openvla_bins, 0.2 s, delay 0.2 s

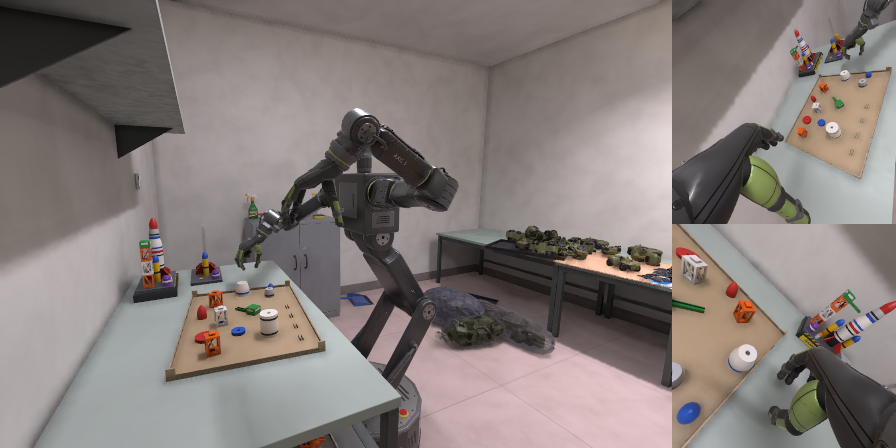R -363 176 1284, -4 98 17, -88 5 -48, 39, tips 15 20 124, 24 73 125, 6 74 125, -10 40 66, -21 40 59. L -49 -8 687, -1 99 16, 96 5 -26, 96, tips 15 12 123, 21 -106 124, 4 -106 125, -13 -107 122, -28 -104 102. Base. Camera 459, 0 -99 -15

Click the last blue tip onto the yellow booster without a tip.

154 137 117 127 130 127 103 128 128 128 128 128 128 128 128 128 128 128 128 128 128 128 128 128 128 128 128 128 255 128 128 128 128 128 128 128 128 128 128 128 128 128 128 128 128 128 128
